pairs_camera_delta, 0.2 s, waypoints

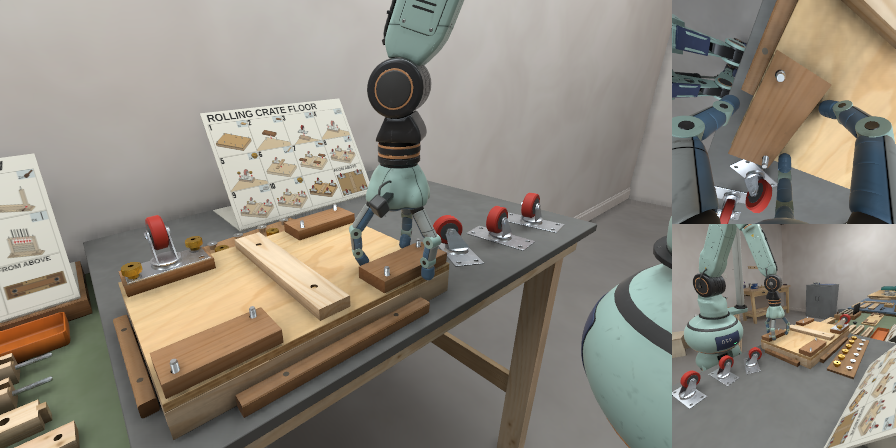R 97 50 595, 5 92 39, -58 -29 76, 95, tips 0 -63 147, 45 26 147, -44 27 147. Base. Camera 352, -5 -92 -39

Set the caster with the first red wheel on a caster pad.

grip=+4 thumb thumb_x=+0 thumb_y=+6 thumb_z=+0 index index_x=+6 index_y=+3 index_z=-1 middle middle_x=-5 middle_y=+2 middle_z=+0 | base forward=+0 left=+0 turn_left=+0.0
